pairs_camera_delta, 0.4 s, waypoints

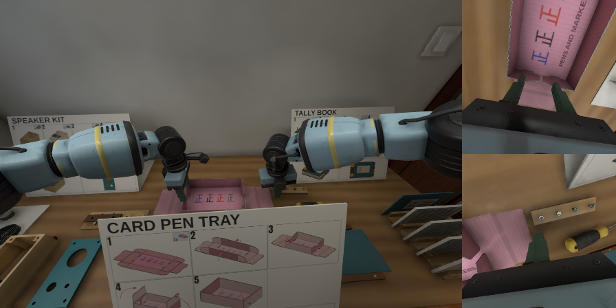R 168 147 565, 17 76 62, 98 -15 -9, 0. L -163 129 543, 1 77 64, 3 64 -77, 54. Base. Camera 1282, 0 -78 -62

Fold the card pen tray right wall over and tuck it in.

R: position x=+0 y=+5 z=+6 rotation rx=-0.2 ry=+0.2 rz=-0.3 | L: position x=-2 y=+12 z=+9 rotation rx=-0.9 ry=-0.2 rz=+0.0 grip=+2 | base forward=+0 left=+0 turn_left=+0.0
